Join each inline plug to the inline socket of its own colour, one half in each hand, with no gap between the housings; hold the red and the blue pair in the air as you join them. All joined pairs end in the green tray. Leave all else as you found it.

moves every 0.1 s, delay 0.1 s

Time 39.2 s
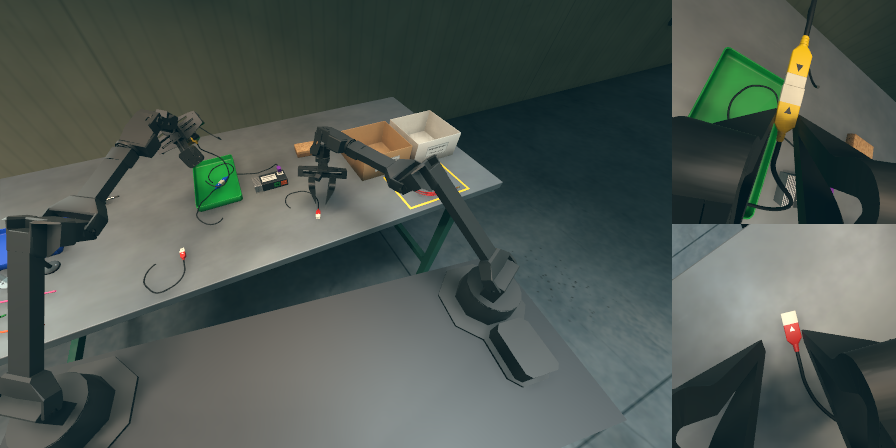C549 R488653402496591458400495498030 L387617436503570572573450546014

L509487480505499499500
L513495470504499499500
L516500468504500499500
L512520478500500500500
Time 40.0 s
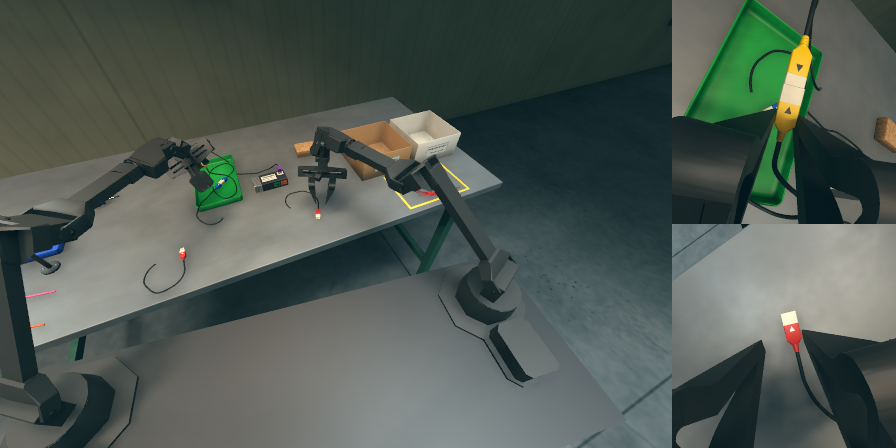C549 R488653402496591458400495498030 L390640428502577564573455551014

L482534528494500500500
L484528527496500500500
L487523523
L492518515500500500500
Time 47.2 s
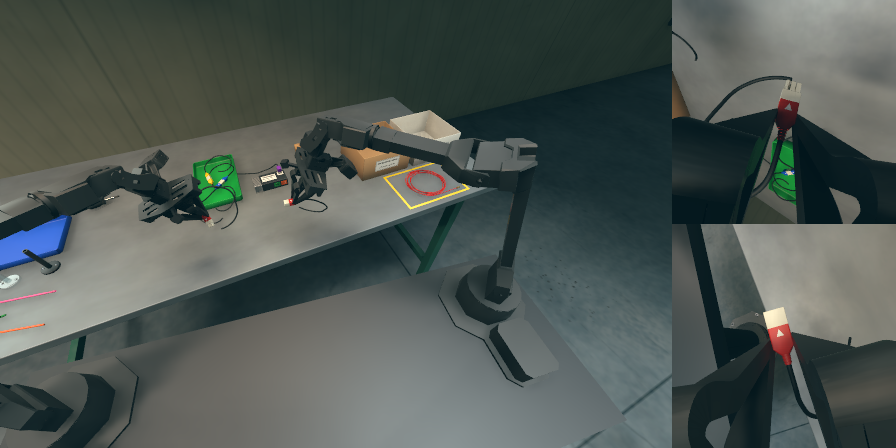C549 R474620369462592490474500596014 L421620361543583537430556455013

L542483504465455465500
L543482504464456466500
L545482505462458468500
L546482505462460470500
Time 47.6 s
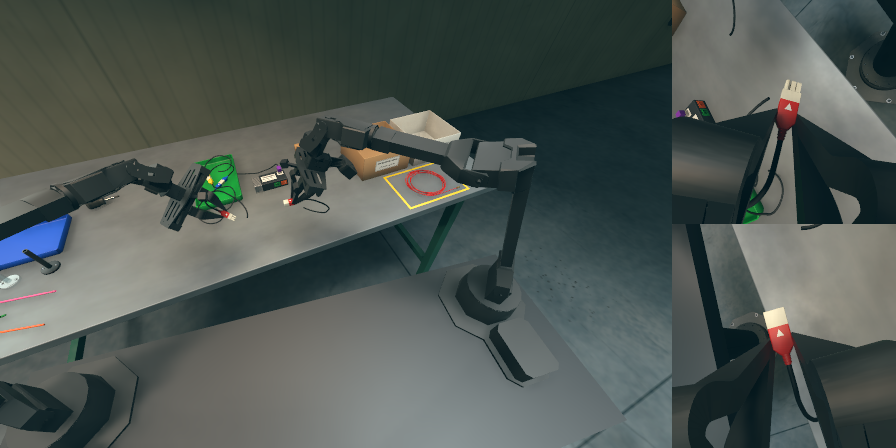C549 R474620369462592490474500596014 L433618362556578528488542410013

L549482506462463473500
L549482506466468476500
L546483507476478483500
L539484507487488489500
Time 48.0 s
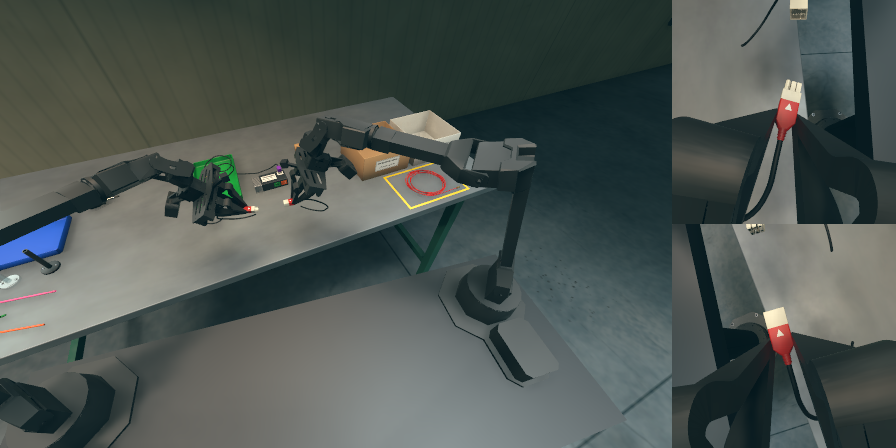C549 R474620369462592490474500596014 L447617363566573521531500405013

L527486505495495494500
hold
L508487503
hold
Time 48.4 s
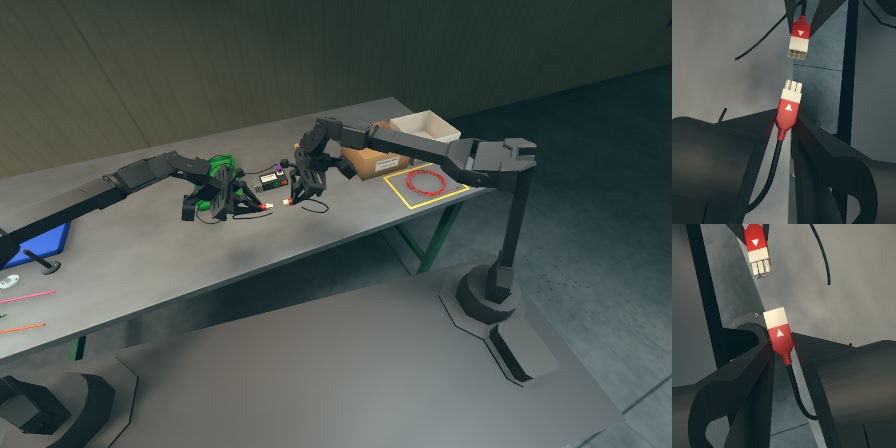C549 R473620369462592490474500596014 L453616364567572520535493407013

hold
hold
hold
hold
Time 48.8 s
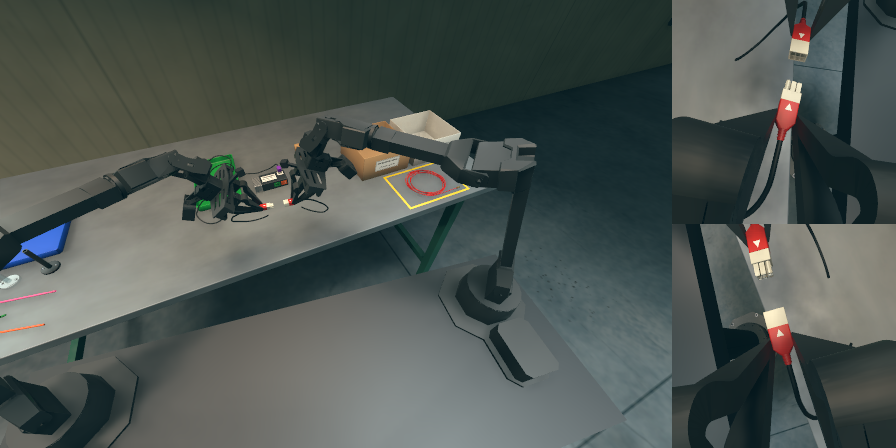C549 R473620369462592490474500596014 L453616364567571520535493407013

hold
hold
hold
hold
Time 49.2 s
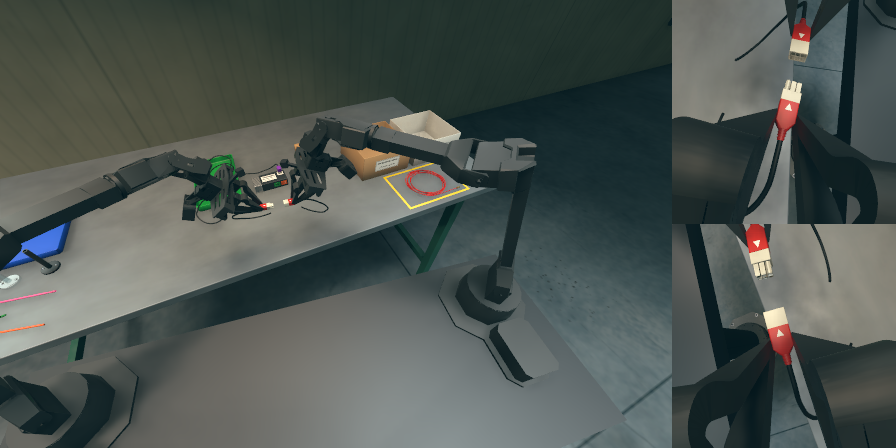C549 R473620369462592490474500596014 L453616364567571520535493407013

hold
hold
hold
hold
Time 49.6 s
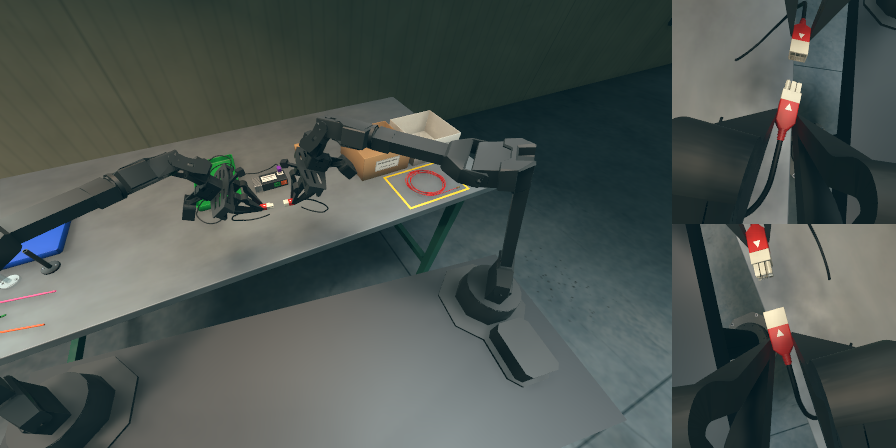C549 R473620369462592490474500596014 L453616364567571520535493407013

hold
hold
R495483499503501504500 L506488502501500498500
R494477498504502505500 L508489502500499498500
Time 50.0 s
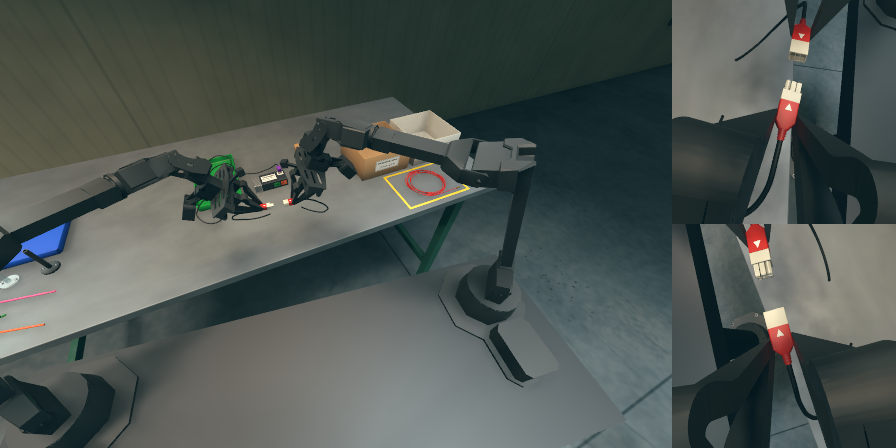C549 R473620370462592490474500597014 L453616364567571519535492407013

R492476497505502506500 L509489502500498498500
R491477496505502506500 L510489502500498498500
R491483496504501504500 L510488502
R492489497503501502500 L509488503501499498500
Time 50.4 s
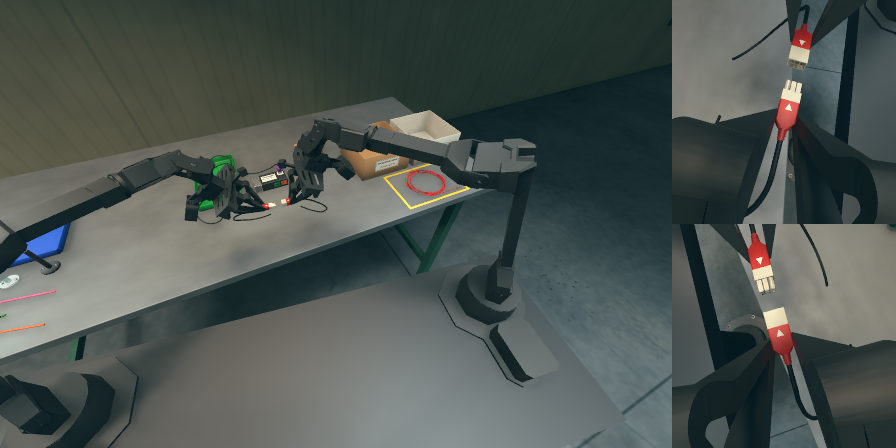C549 R472619369461592494476497597014 L455616364567572519537490408013

R493492498
L506488502
hold
hold
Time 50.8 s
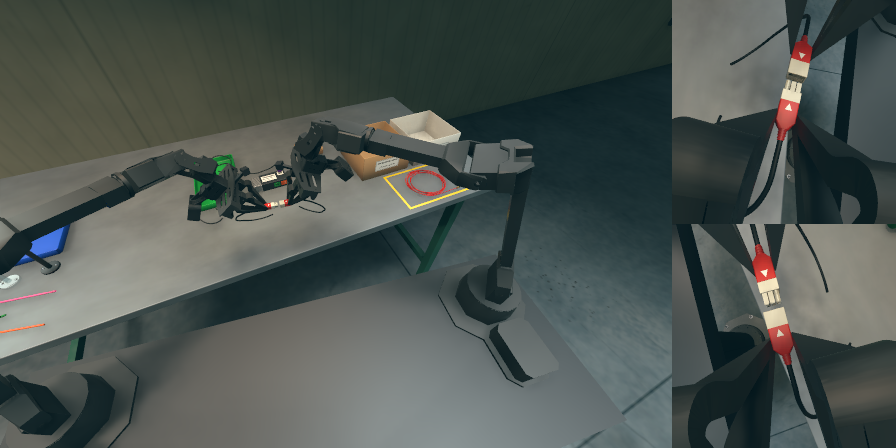C549 R471620369462592495476496597014 L456616365567572519538489408013

hold
hold
L505488502503500498500
L506488502
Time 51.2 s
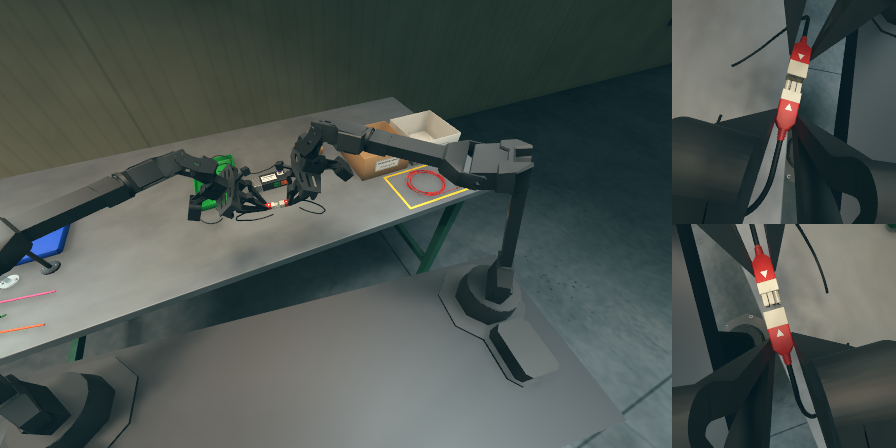C549 R471620369462592495476496597014 L456616365567572519538489408013

L507488502
L507487502504499498500
R496489499 L507487502
R495489498500500503500 L507487501
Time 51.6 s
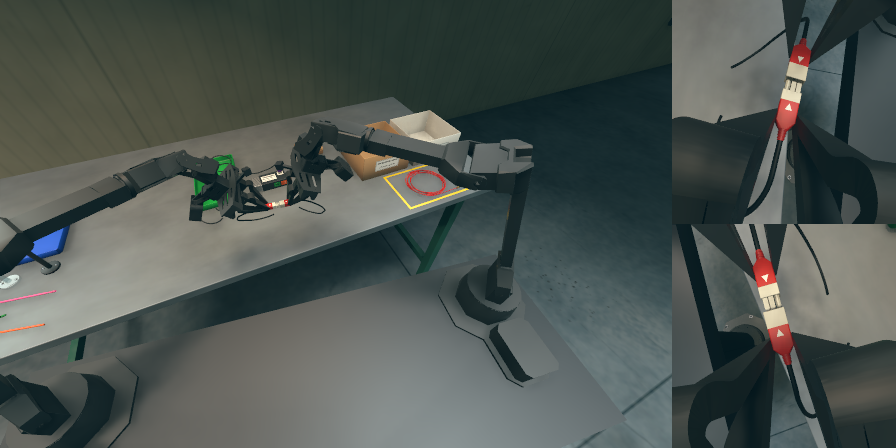C549 R471620369462592495476496597014 L457616365567572520538490408013

R494489495500499504500 L508487500503500497500
R492488492 L510486499
L510486498
hold
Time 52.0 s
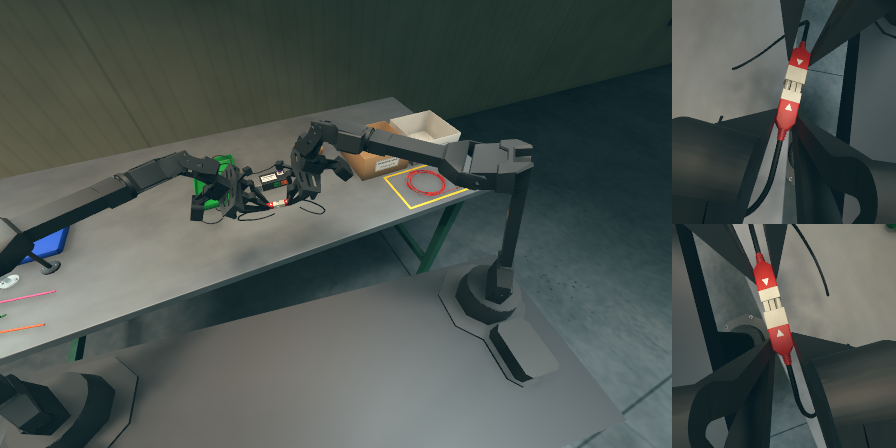C549 R471620369462592495476496597014 L457616365567572521538491408013

L510486498
hold
hold
hold
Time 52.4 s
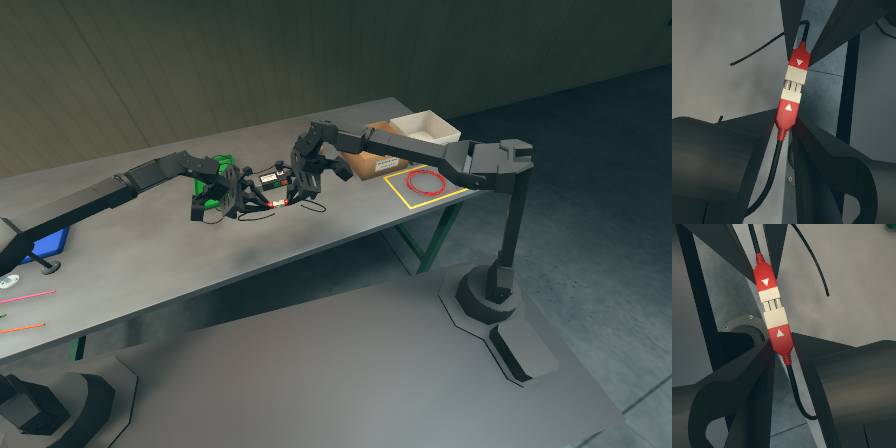C549 R471620369462592495476496597014 L457616365567571521539491408013

hold
hold
hold
hold
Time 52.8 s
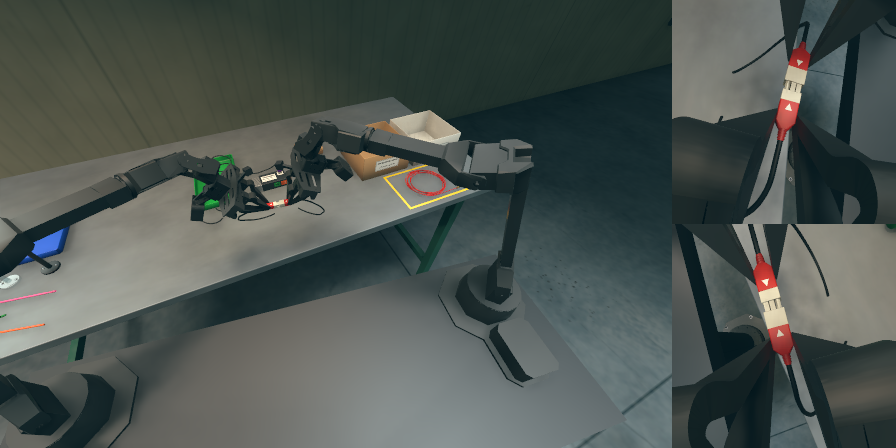C549 R471620369462592495476496597014 L457616365567571521539491408013

hold
hold
hold
hold
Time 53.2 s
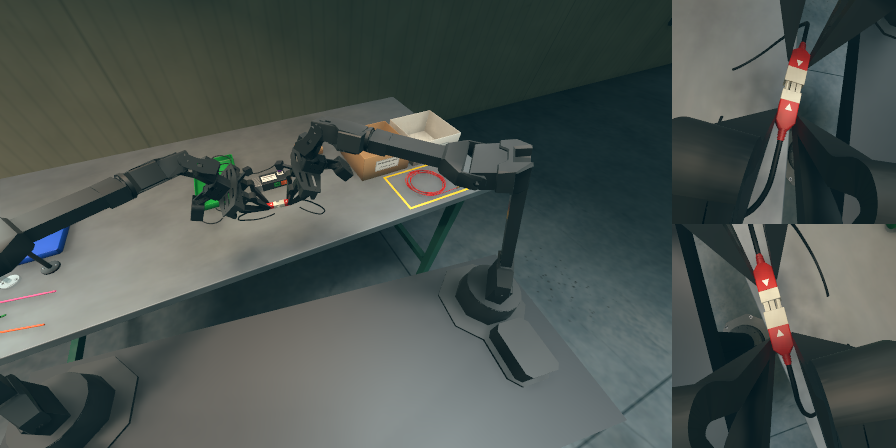C549 R471620369462592495476496597014 L457616365567571521539491408013

hold
R490488487500498504500 L515484496503503496500
R487487482499497505500 L520482494503504495500
R484486476499496506500 L525480492503505495500
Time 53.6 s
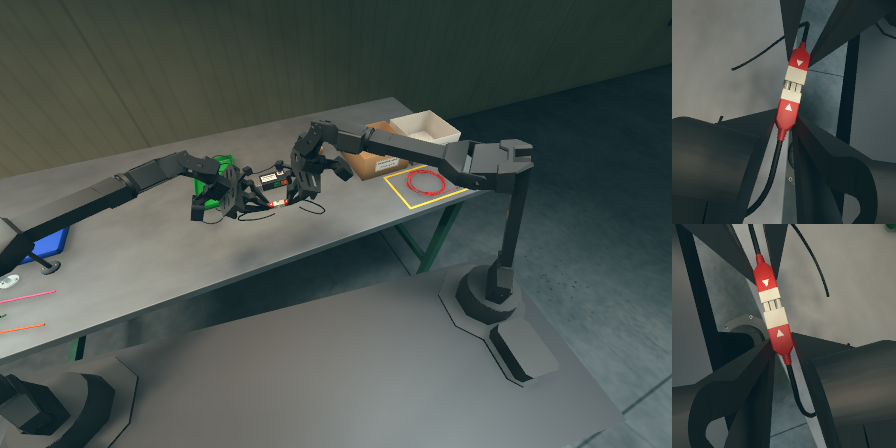C549 R471620369462592495477496597014 L457616365567571520538491408013

R481485470498495507500 L529478489502505494500
R478484465498494508500 L533477487502505493500
R476484461497493508500 L535476485
R475483459 L536475484503504492500
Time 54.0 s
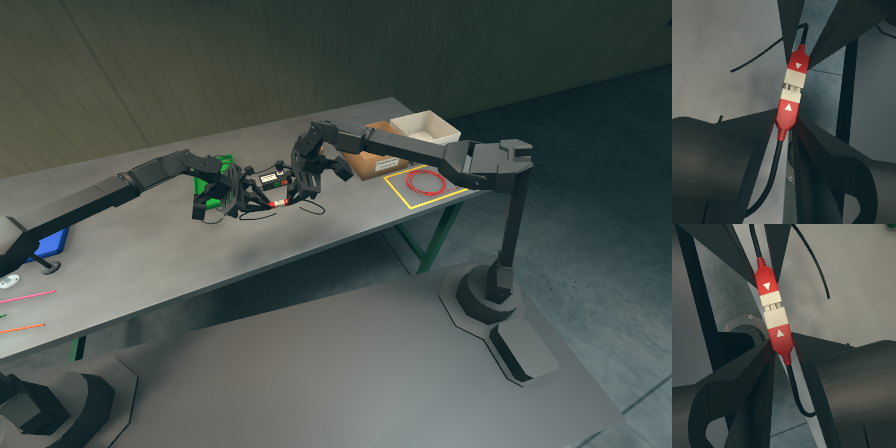C549 R471620369462592495477496597014 L458616366567572519537490408013

R475483458497492508500 L536475483
R476484458498492508500 L535476483
R477484460 L534476483
R482486470499494506500 L526480488503503494500
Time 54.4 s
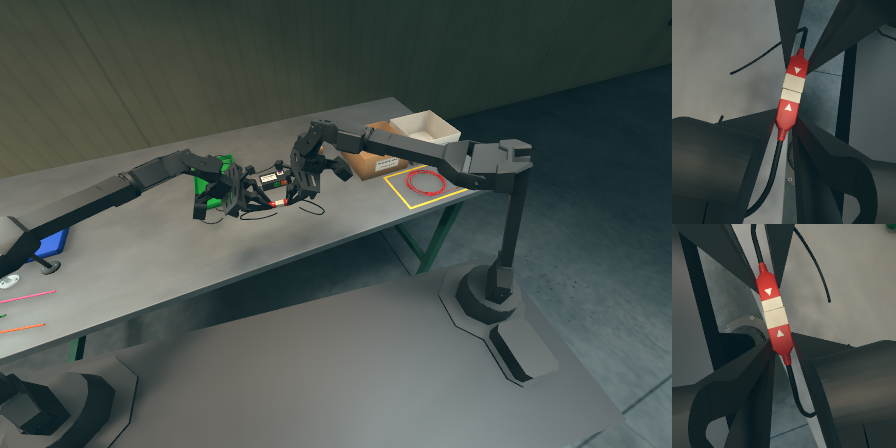C549 R471620369462592494477497597014 L459616366567571519537490408013

R489488483500497505500 L517484493502502496500
R495489495501499503500 L508488498502501498500
R501490504502500501500 L502491502502500499500
R500490503502500502500 L503490501
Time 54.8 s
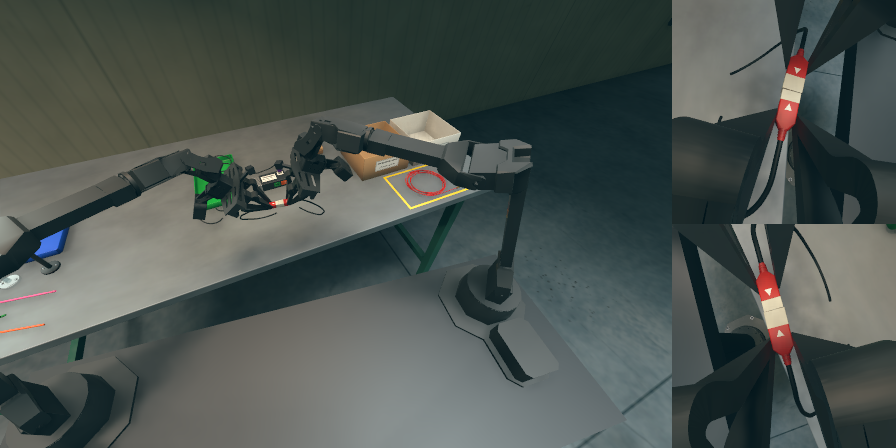C549 R471620369462592494477497597014 L459616366567571519537490408013

R498490500 L505489500502500498500
R497489500501500503500 L505488500
hold
R497489499
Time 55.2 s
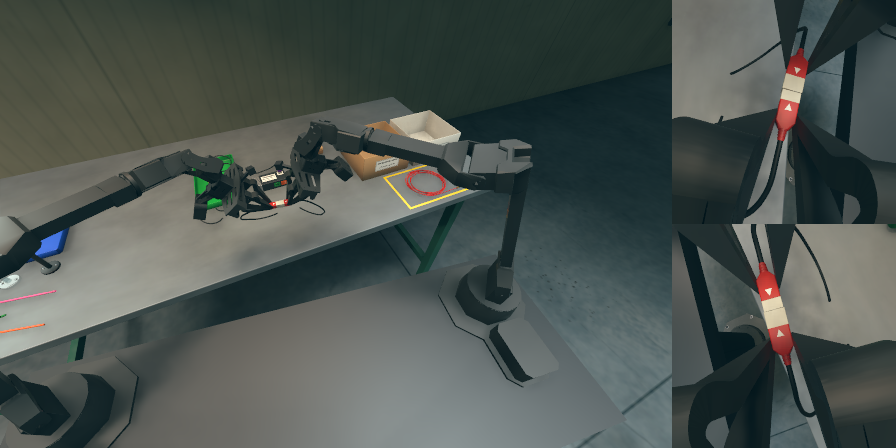C549 R471620369462592494476496597014 L459616366567572519537490408013

hold
R496489498 L505487499
R492488490500498504500 L507482495503501496500
R487486481499496506500 L510477491503502494500
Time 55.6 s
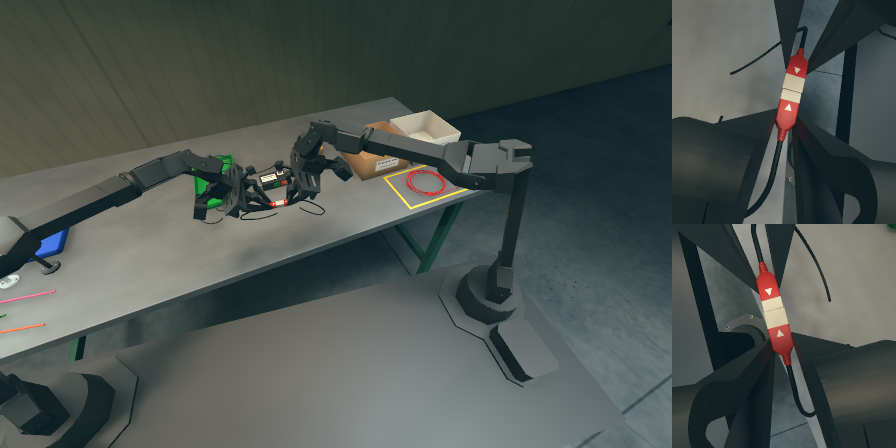C549 R471620369462592494476496597014 L459616366567572519537490408013

R482485474499495507500 L518477489503503493500
R479484467498494508500 L527477486503504493500
R476484461498493508500 L532476484503504493500
R474483456497492509500 L536475482503505492500
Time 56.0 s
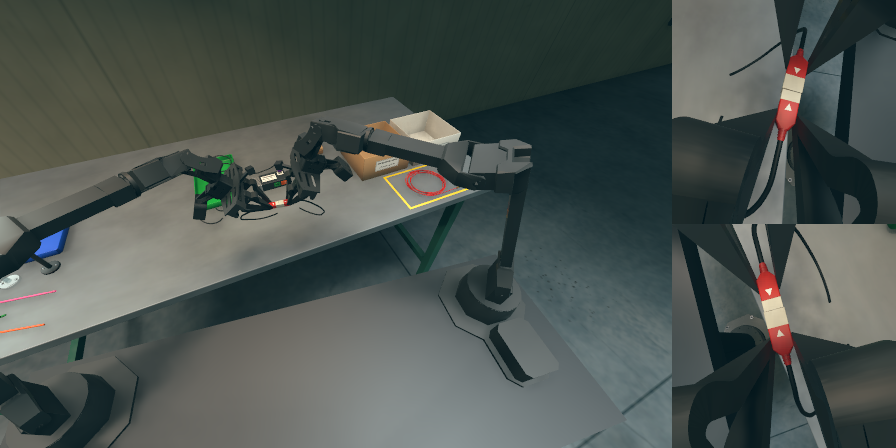C549 R471620369462592494477496597014 L459616366568571519536490407013

R473483454 L538474481
R473482453
R473482452497491509500 L539473480
R474483454 L538474481
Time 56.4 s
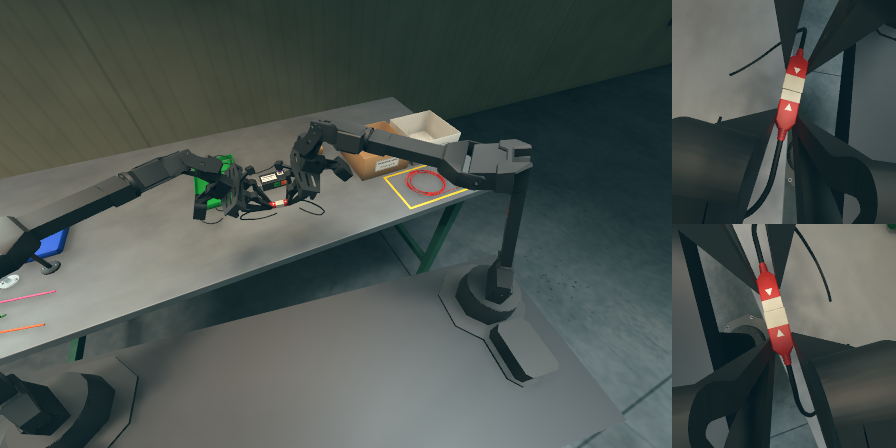C549 R471620369462592494477496597014 L459616366568571519537490407013

R480484466498494507500 L529478486503504494500
R488487481500496505500 L518483492503502496500
R495489494501499503500 L508487498502501498500
R501490503502500502500 L501490502502500499500
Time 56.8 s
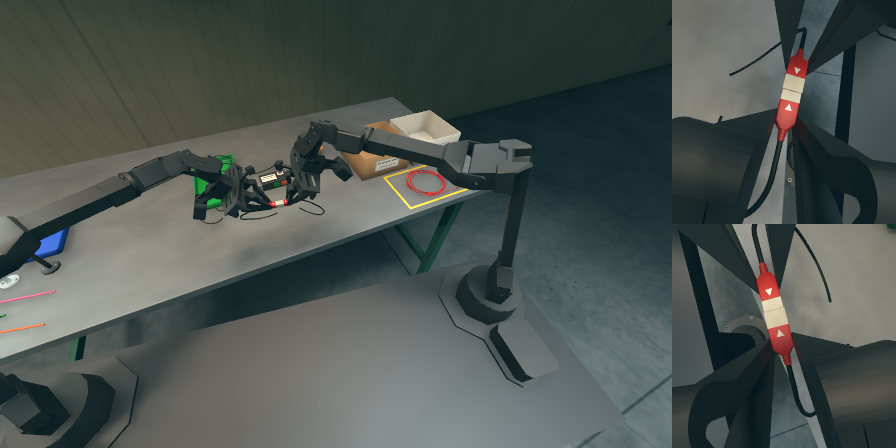C549 R471620369462592494477496597014 L459616366568571519537490407013

R500490502 L502490501
R498490499501500502500 L505489500
L505488500502500498500
R498489499501500503500
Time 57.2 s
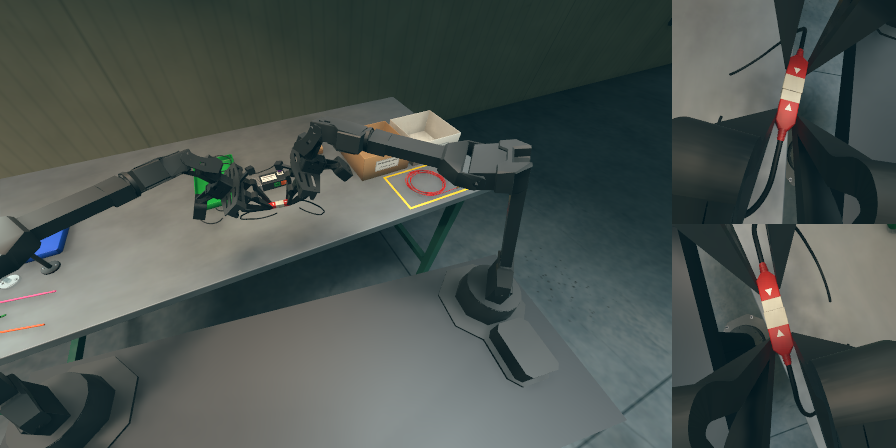C549 R471620369462592494476496597014 L459616366567571519537490407013

L505488500
hold
R497489499501500503516
hold
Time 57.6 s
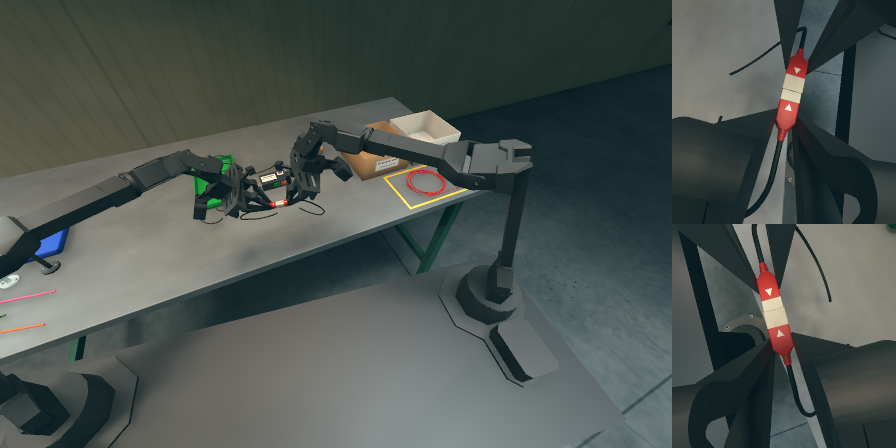C549 R471620369462592494476496597030 L459616366567571519536490407013

hold
hold
R499486499
R502470500501500504500
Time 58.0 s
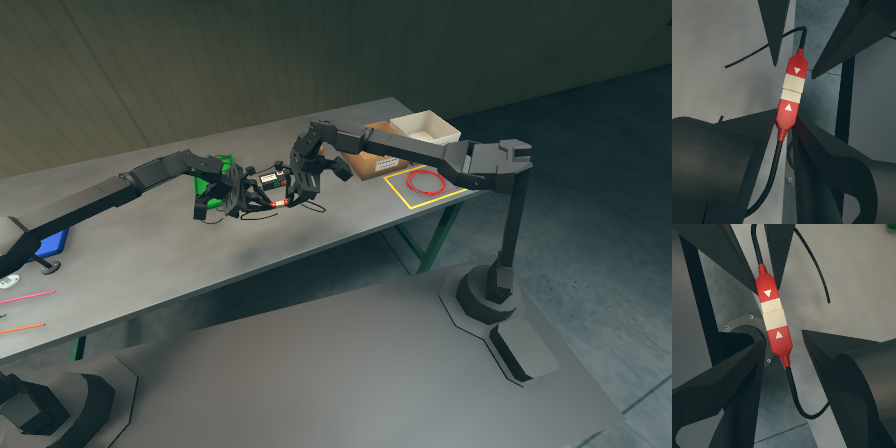C549 R471620369462592494476496597030 L459616366567571519536490407013

R507451501502500505500 L502488503504501499500
R516432501502501505500 L493488513511507502500
R527423501502502506536 L482488524521514506500
R540436495502501505500 L472487535532524511500
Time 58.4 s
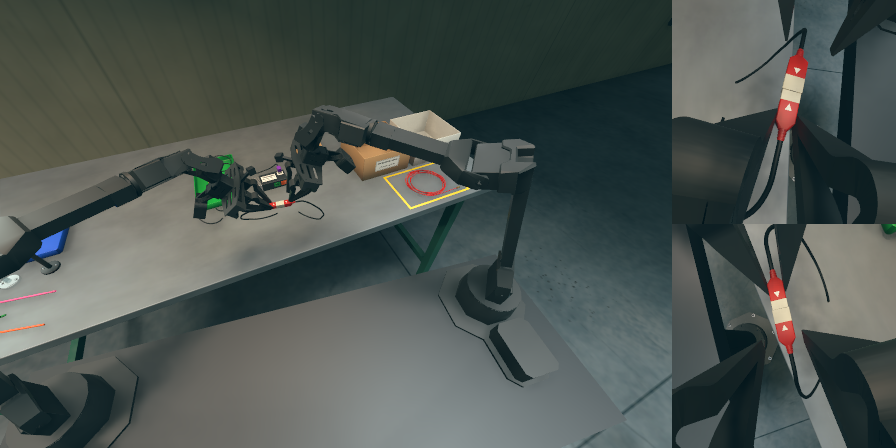C549 R474609368462592494476497597041 L458616367567572519529499404013

R547458489502501504500 L466486541541531516500
R545477485501500503500 L466485540545536520500
R536488485 L471485536547539523500
R523490491 L474485533547542525500
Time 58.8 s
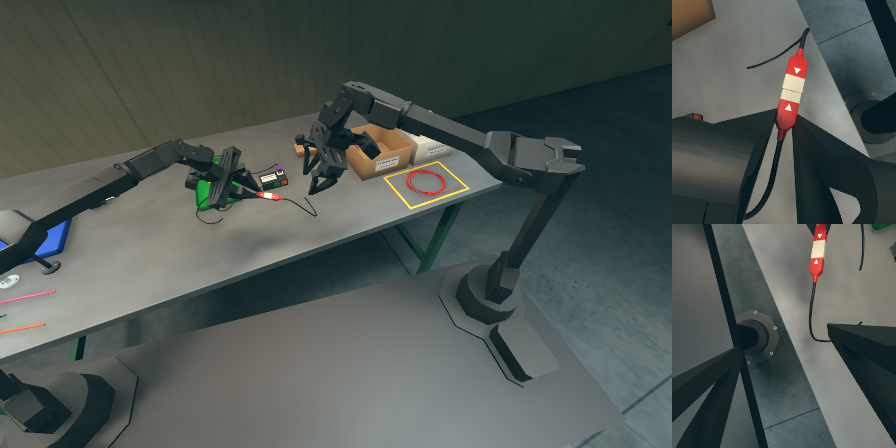C549 R487602364462592494476496597066 L447616378560575528486544411013

L476485532547543527500
R507489499 L476484532546544529500
L476484532545544531500
L477483531543545533500
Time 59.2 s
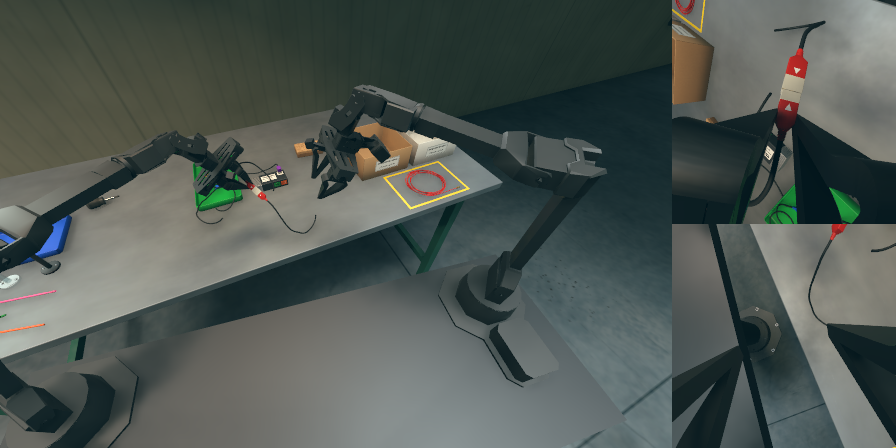C549 R490603363462592494476496597066 L440616387551578537432563462013

L478483530542546535500
L479484529540547536500
L479485528539547538500
L478485528537547539500
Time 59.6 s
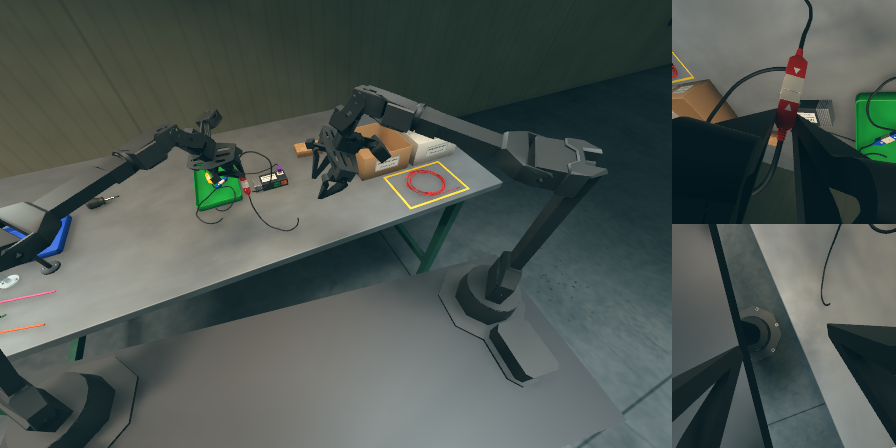C549 R490603363462592494476496597066 L434615395541579545410530530013

L478484528536547541500
L477484528534547542500
L477484527532547544500
L476485527529547545500
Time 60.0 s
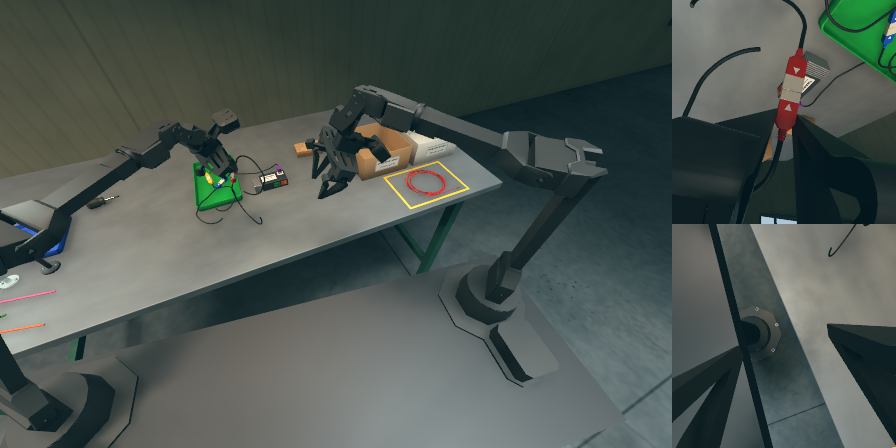C549 R490603363462592494476496597066 L427615402530579553441472576013

L476485527527547546500
L475485528525546547500
L473486528523545548500
L472486529521545548500
